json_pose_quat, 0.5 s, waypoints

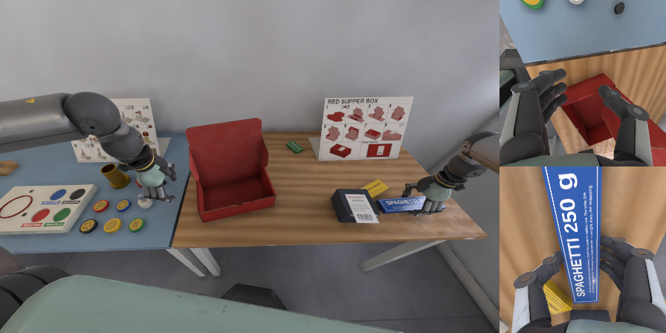R 564 -596 21, 0 0 -100, -98 -21 0, 53, tips 0 -38 145, 23 33 146, 0 33 147, -23 33 146. L 419 329 163, 18 0 -98, 98 -2 18, 50, tips 0 34 145, 23 -34 147, 0 -33 147, -23 -33 147. Base. Camera 132 10 632, 66 9 -75, 14 -99 0
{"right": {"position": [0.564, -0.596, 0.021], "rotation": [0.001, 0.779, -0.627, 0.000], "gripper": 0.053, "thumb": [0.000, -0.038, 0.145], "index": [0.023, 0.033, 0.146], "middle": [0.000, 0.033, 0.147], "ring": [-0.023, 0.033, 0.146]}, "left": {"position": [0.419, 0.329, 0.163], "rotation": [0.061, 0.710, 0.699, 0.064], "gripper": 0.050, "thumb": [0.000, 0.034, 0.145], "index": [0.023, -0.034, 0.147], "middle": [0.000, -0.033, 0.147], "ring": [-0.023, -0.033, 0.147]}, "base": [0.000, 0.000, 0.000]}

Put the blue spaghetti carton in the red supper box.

{"right": {"position": [0.565, -0.597, 0.060], "rotation": [0.001, 0.779, -0.627, 0.001], "gripper": 0.038, "thumb": [0.000, -0.021, 0.142], "index": [0.023, 0.024, 0.145], "middle": [0.000, 0.024, 0.145], "ring": [-0.023, 0.025, 0.145]}, "left": {"gripper": 0.051, "thumb": [0.000, 0.035, 0.145], "index": [0.023, -0.033, 0.147], "middle": [0.000, -0.034, 0.147]}}
